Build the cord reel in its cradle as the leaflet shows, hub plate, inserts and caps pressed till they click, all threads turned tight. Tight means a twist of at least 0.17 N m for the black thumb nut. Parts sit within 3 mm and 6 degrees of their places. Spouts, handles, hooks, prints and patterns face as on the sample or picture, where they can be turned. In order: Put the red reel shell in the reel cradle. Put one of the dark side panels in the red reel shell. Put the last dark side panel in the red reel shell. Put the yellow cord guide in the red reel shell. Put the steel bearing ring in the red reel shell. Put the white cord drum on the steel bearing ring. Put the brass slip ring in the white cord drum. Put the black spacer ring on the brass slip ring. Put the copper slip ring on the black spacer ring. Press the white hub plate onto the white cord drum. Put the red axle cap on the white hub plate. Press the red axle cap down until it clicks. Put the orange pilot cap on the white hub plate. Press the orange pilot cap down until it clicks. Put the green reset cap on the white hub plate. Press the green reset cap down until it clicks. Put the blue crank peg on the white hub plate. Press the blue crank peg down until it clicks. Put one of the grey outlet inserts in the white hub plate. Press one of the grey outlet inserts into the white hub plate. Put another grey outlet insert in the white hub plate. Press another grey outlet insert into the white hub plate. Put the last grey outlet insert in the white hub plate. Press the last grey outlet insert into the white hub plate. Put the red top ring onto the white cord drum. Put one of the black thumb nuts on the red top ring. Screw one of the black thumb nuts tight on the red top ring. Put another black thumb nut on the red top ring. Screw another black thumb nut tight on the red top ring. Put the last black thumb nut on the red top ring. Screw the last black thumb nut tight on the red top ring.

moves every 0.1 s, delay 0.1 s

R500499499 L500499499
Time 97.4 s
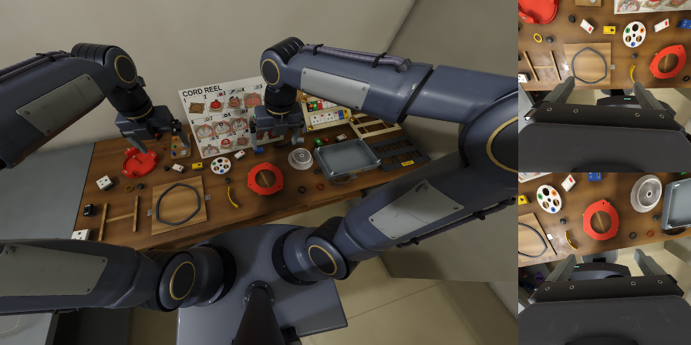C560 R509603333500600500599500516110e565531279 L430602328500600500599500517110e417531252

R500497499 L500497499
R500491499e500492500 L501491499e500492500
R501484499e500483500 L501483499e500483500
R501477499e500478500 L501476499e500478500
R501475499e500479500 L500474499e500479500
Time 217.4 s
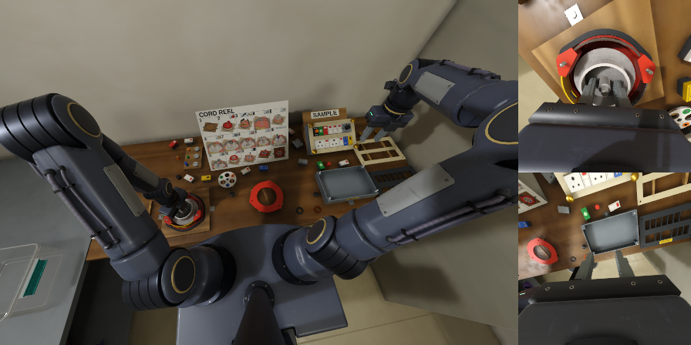C560 R597620352500600499600500499040e580536280 L415688308500600500535500594032e415551298

hold
L500493499
L500485499
L499475499
L496467500
L488470504
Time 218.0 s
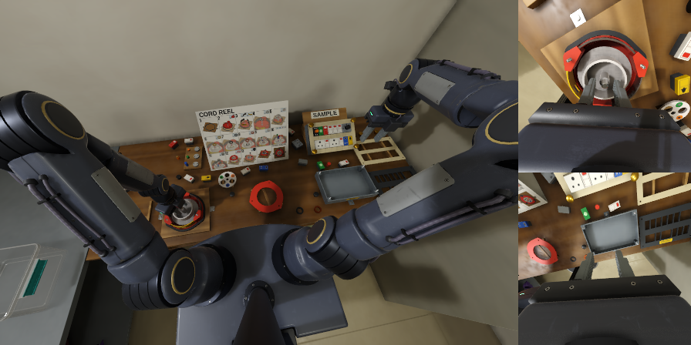C560 R597620352500600499600500499040e580536280 L415680308500600500535500594032e416546292

L478480509
L465492515
L456500518500500500516
L452504520e474516502
L450504521
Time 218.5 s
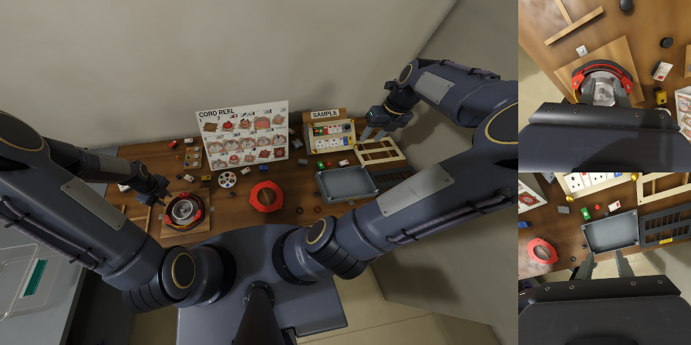C560 R597620353500600499600500499040e580536280 L398673315500600500535500594032e409543282

L450504520
L449504521
L450504520
L451505520
L459509517
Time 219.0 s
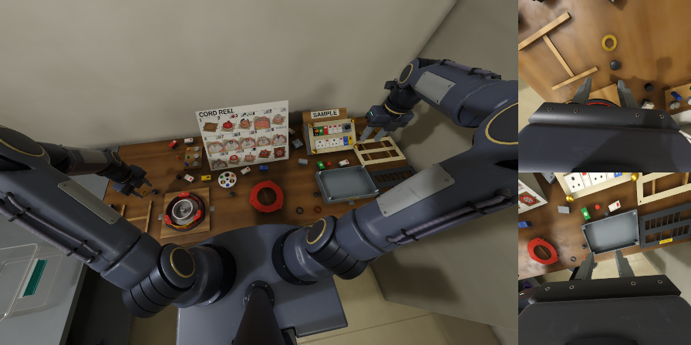C560 R597620352500600499600500499040e580536280 L370675327501600500535500594048e396554285

L469514513
L481518508
L491518503
L498513500
L500506500
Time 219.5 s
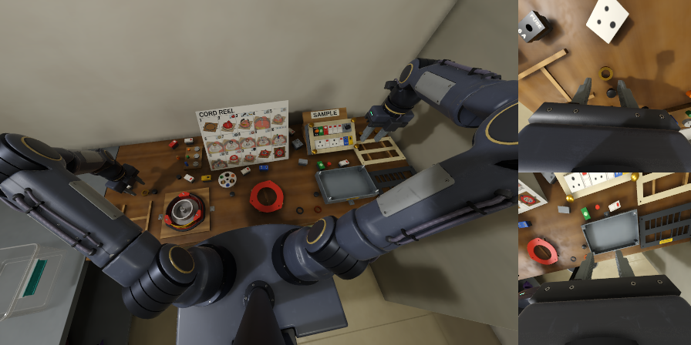C560 R597620352500600499600500499040e580536280 L358684332500600500535500594048e389566290

L501502499
hold
L500500499
hold
hold
L501499499
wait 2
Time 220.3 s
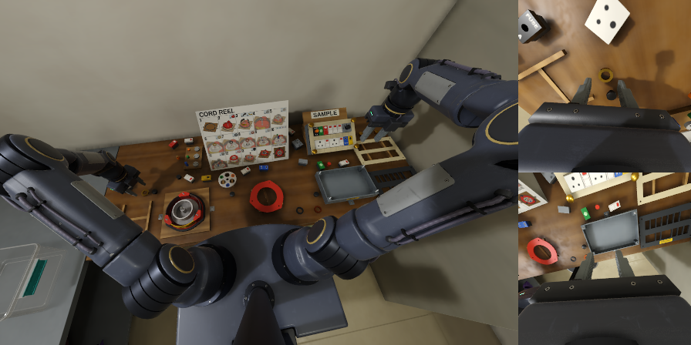C560 R597620352500600499600500499040e580536280 L358685332500600500535500594048e389567291

hold
L501505500
L501511500
L501518500
L501522500
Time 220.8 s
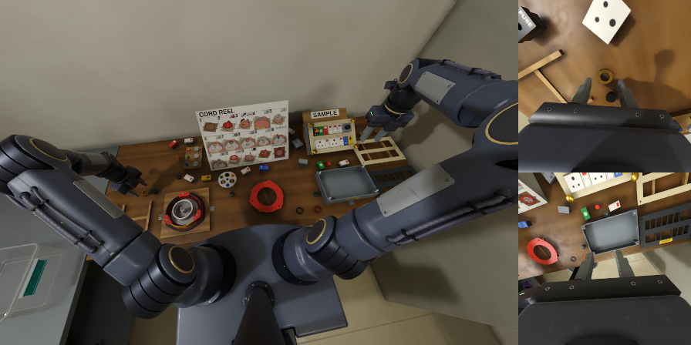C560 R597620352500600499600500499040e580536280 L359689332500600500535500594048e388569292

L500519499
L500512499
hold
hold
L500499499500500500480
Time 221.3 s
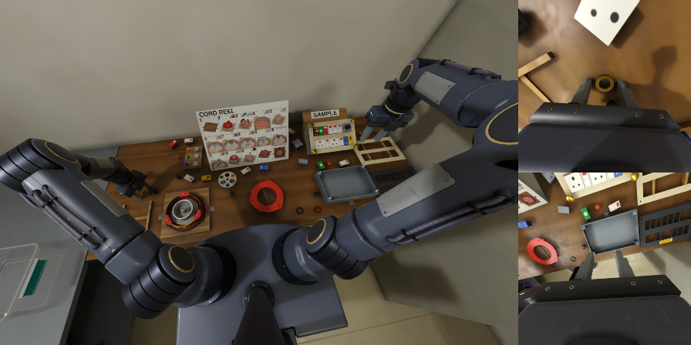C560 R597620352500600499600500499040e580536280 L359696332500600500535500594048e386574294

hold
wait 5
L500499499500500500494
hold
hold
L500494500
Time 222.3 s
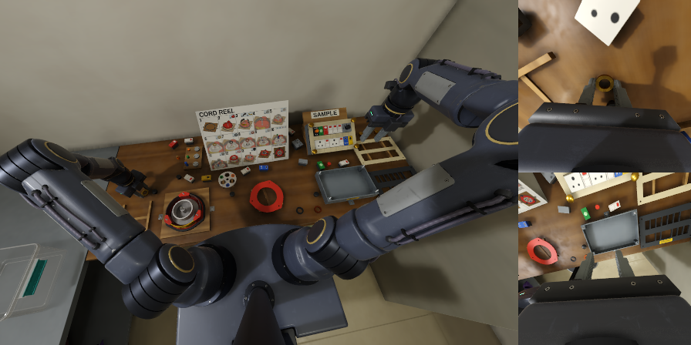C560 R597620352500600499600500499040e580536280 L359696332500600500535500594033e386575294

L501486499
L501473499
L503463498
L511461495
L521467490500500500500
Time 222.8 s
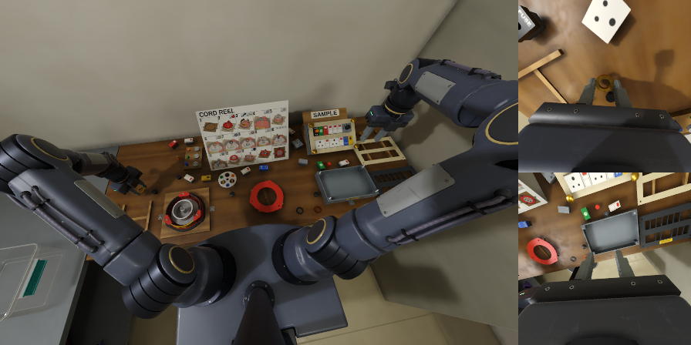C560 R597620352500600499600500499040e580536280 L359686332500600500535500594033e389567291

L532478485
L542488481
L548494478
L549496478e517480491
L548496478
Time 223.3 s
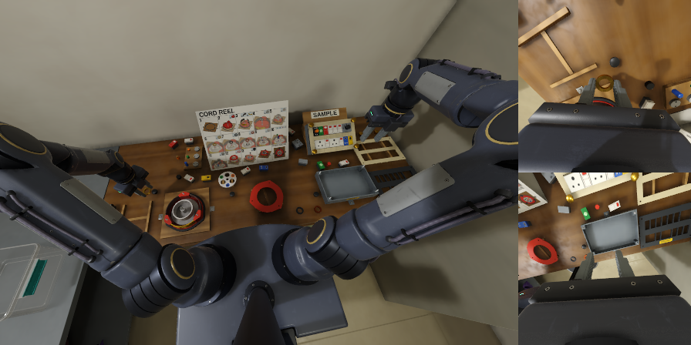C560 R597620352500600499600500499040e580536280 L378675324500600500535500594033e399552285

L549496478
L548497478
L546497479
L542499480
L534503484
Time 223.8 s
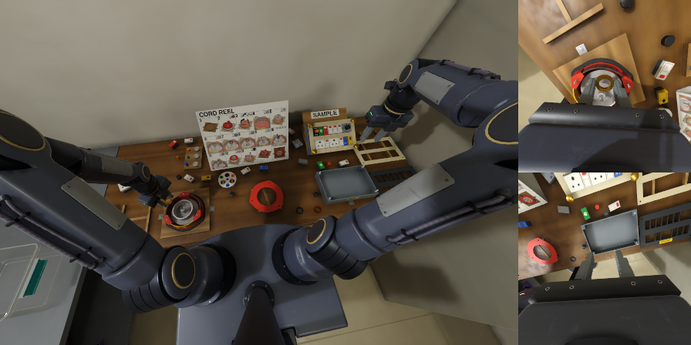C560 R597620352500600499600500499040e580536280 L404673313500600500535500594033e410543282

L522510490
L511515494
L504513497
L500509499
L499506499
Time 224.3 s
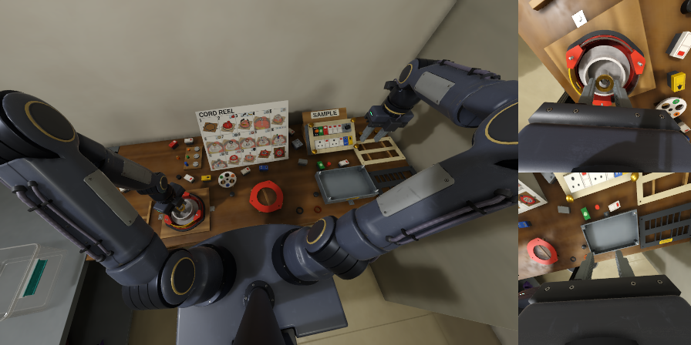C560 R597620353500600499600500499040e580536280 L415679308500600500535500594033e416544289

L499504500
L500502499
L500501499
hold
hold
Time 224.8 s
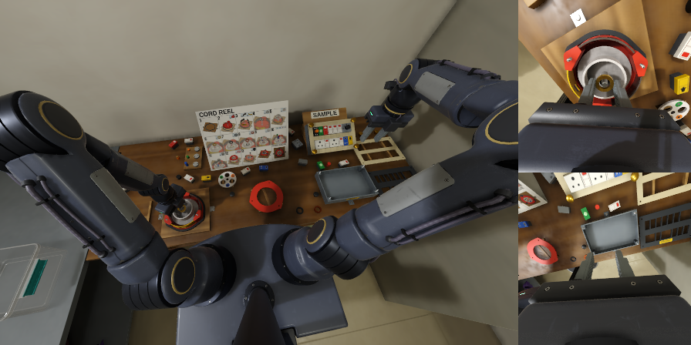C560 R597620352500600499600500499040e580536280 L415681308500600500535500594033e416546291

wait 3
L500500499
L500501499
L500502499
L499502499
L499502499
L500502499
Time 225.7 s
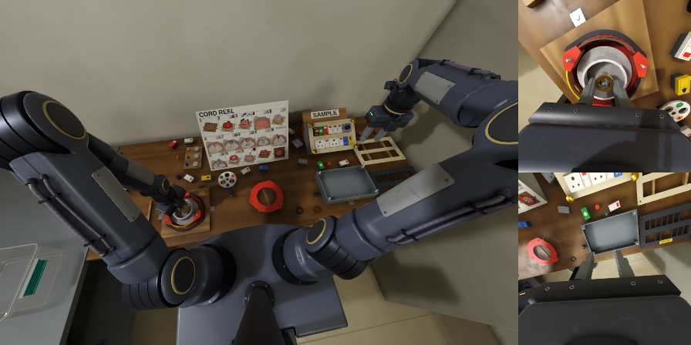C560 R597620352500600499600500499040e580536280 L415682308500600500535500594033e416546292

L500502499
L500502499
L500502499
L500502499
hold
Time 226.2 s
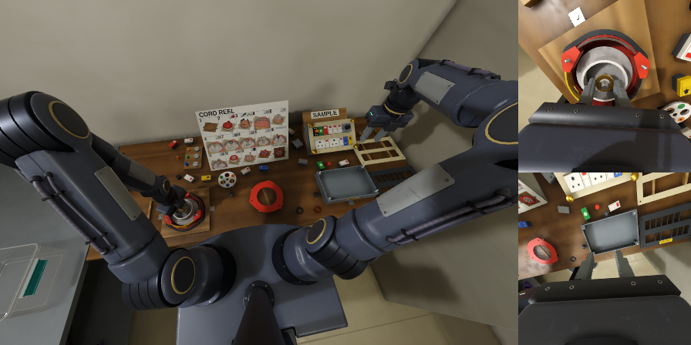C560 R597620352500600499600500499040e580536280 L415683308500600500535500594033e416548293

hold
hold
L500502499
L500505499
L499508499
L499509499
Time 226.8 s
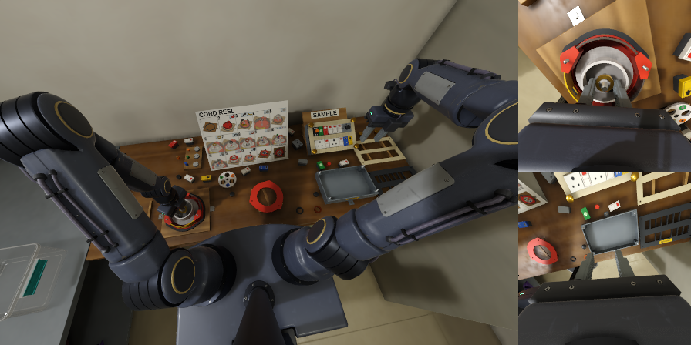C560 R597620352500600499600500499040e580536280 L415685308500600500535500594033e416549295

L500509499
L500508499
L500506499
L500504499
hold
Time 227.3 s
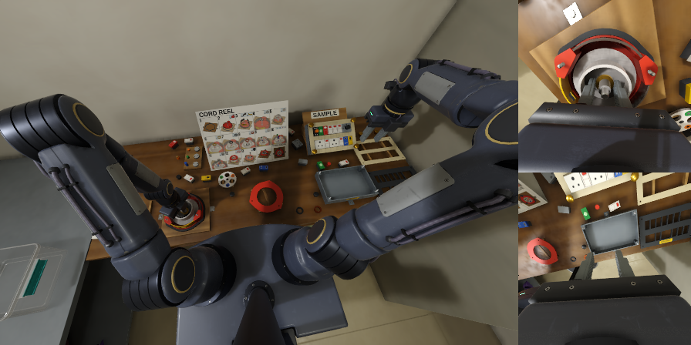C560 R597620352500600499600500499040e580536280 L415690308500600500535500594033e415553300

hold
L500500499500500500510
L500500499500500500508
hold
hold
hold
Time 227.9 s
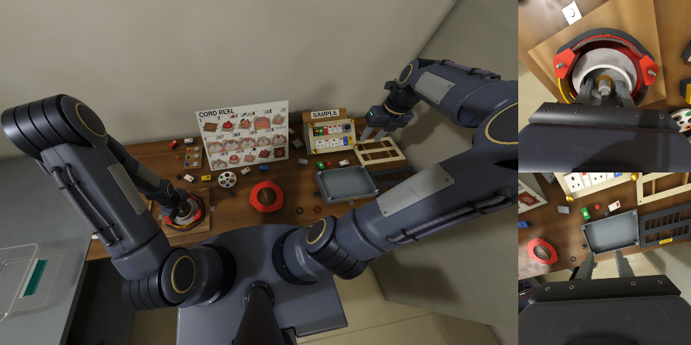C560 R597620352500600499600500499040e580536280 L415690308500600500535500594043e415553300

L499500499
hold
hold
hold
L500494499
L500486499
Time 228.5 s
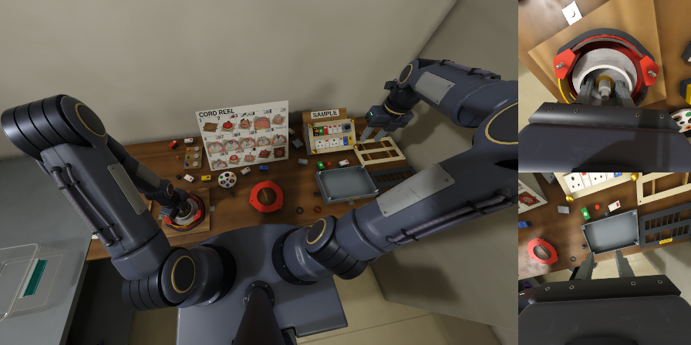C560 R597620352500600499600500499040e580536280 L415690308500600500535500594041e415553300

L500473499
L501464499
L508465499
L518472499
L532486500
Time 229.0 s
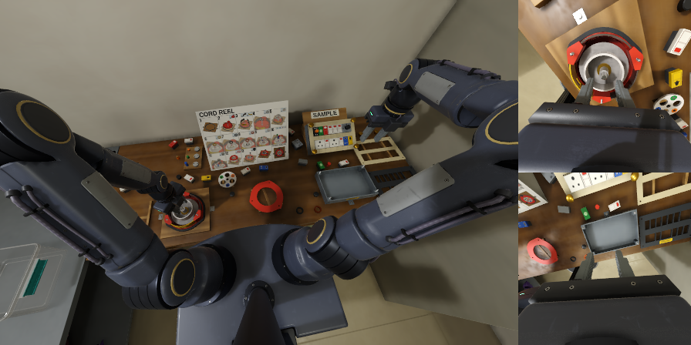C560 R597620352500600499600500499040e580536280 L417674308500600500535500594041e418542286

L544496501
L551501500
L553501500e537500511
L554501500
L553502500500500499507
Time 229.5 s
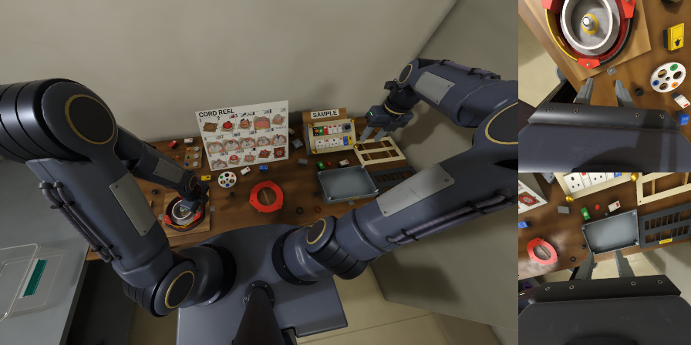C560 R597620353500600499600500499040e579536280 L443672308499600500535500594041e435538288

L554502500
L553502500
L553502500
L555501500
L554501500
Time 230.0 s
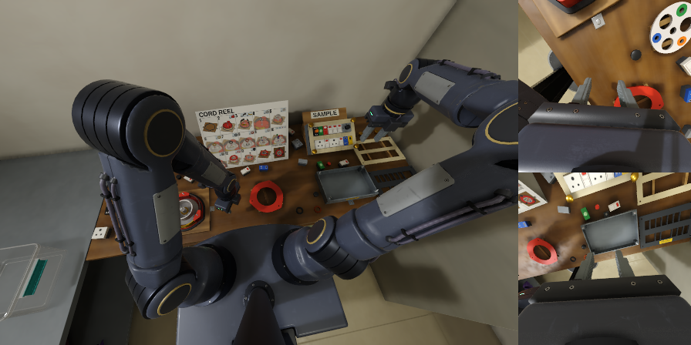C560 R597620352500600499600500499040e579536280 L472674309500600500535501594048e458540289

L553502500
L554502501
L553501501e530510494
L552501500e529511494
L553501500e530513493
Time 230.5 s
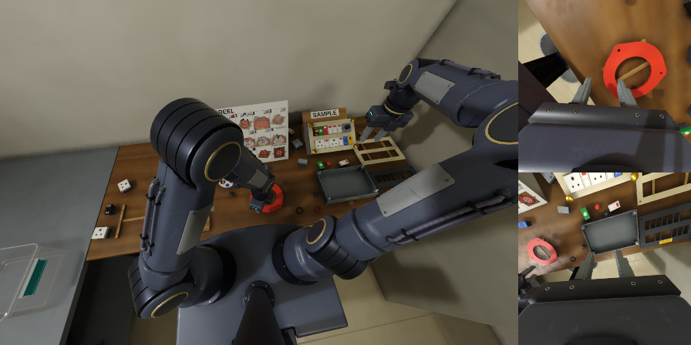C560 R596620353500600499600500499040e579536280 L502675310500600500535500594048e478545286

L553502500e529515493
L554502500e528517493
L554501500e528518494
L552502500e527519495
L544507500e525522497
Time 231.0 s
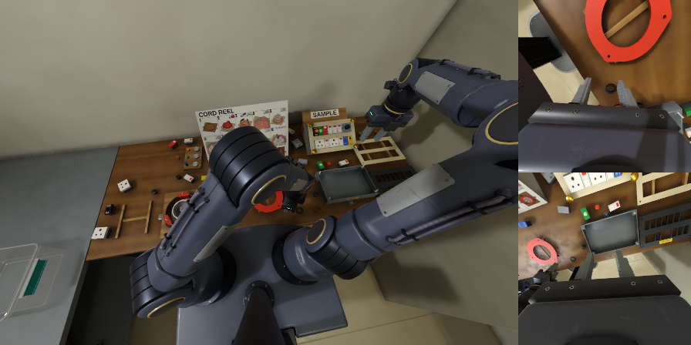C560 R596620353500600499600500499040e579537280 L532676310500600500535501594048e494553282

L533512500e521522499
L520516500e516520502
L508518500e511516504
L502513500e506510504
L500507499e503505502
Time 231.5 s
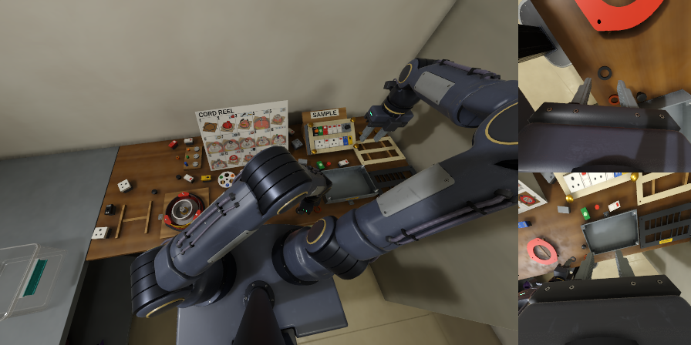C560 R596620353500600499600500499040e579536280 L545684311500600499535501594048e504564281

L499502499e501502501
Le500501501
hold
L499500499
hold
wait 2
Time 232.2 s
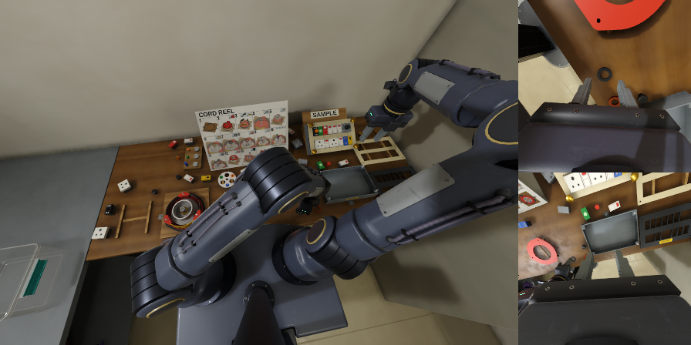C560 R596620353500600499600500499040e579536280 L545685311500600500535500594048e505565282

L499505499
L499511499
L499518499
L500522499
L500519499
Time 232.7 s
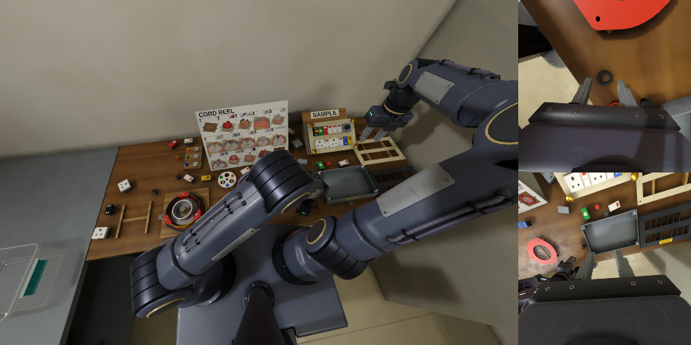C560 R596620353500600499600500499040e579536280 L545692311500600500535500594048e507568283

L499512499
L499505499
hold
hold
L499499499501500500480
hold
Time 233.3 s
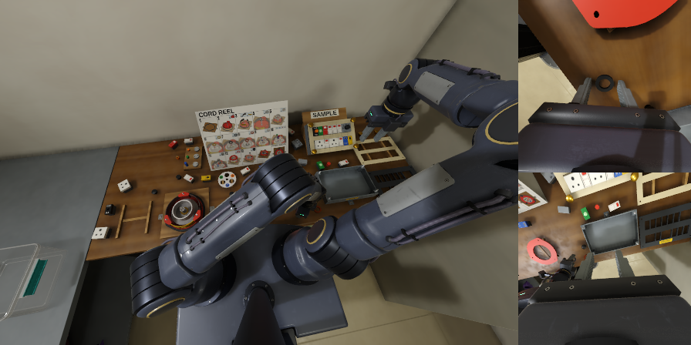C560 R596620353500600499600500499040e579536280 L545696311500600500535500594048e509573285

L499499499500500500500
hold
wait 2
L500500499500500500495
hold
L499500499
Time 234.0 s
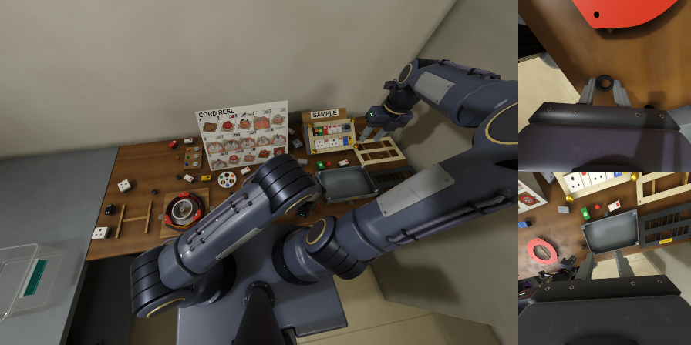C560 R596620353500600499600500499040e579536280 L545696311500600500535500594033e509573284

hold
hold
L499494499
L499486499
L499473499
L497464499
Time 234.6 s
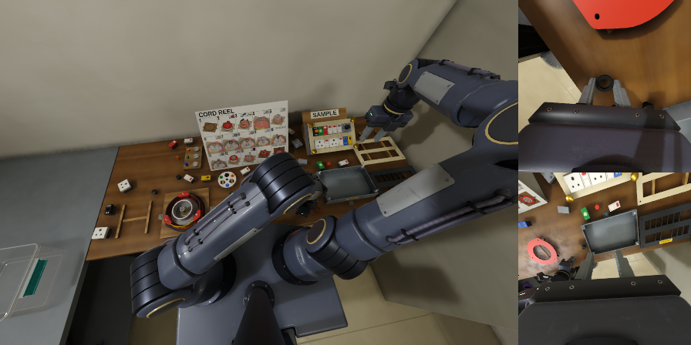C560 R596620353500600499600500499040e579536280 L544692311500600500535500594033e508571284

L488462499
L478466499
L464477498
L453489498
L447495498e472481508
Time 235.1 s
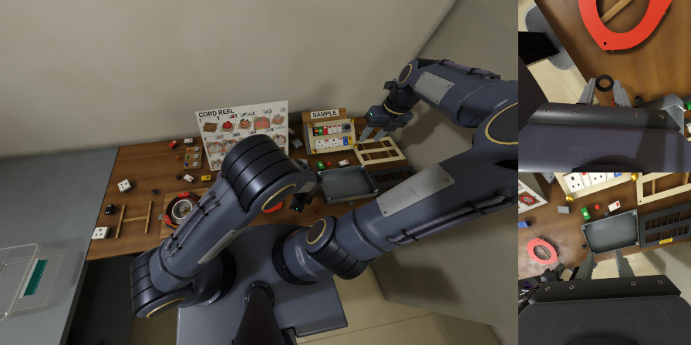C560 R596620353500600499600500499040e579536280 L532676310500600500535500594033e498556280

L448498498e472484509
L448499498e473486508
L447498498e472487508
L445498498
L446498498
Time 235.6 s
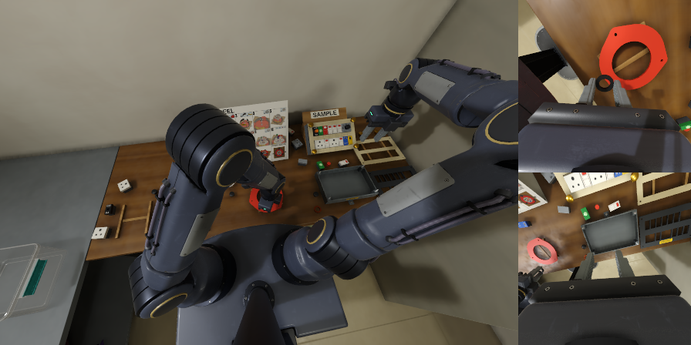C560 R596620353500600499600500499040e579536280 L504675310500600500535500594033e482546285

L446498498
L447498498
L447498498
L447498498
L447498498
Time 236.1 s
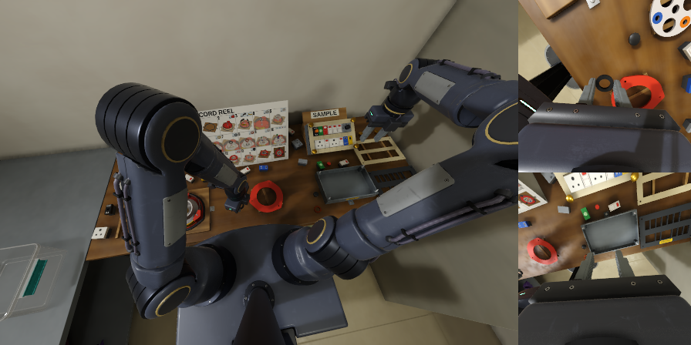C560 R597620353500600499600500499040e579536280 L475674309501600500535500594033e464541289

L446498499
L447499499
L446499498
L447498497
L447498498
